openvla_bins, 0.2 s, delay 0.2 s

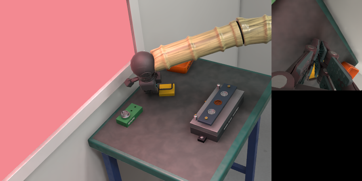R 61 -6 1458, 16 35 92, 1 -94 35, 4. Camera 1746, -13 -77 -62

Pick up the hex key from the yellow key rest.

141 113 99 120 123 175 0
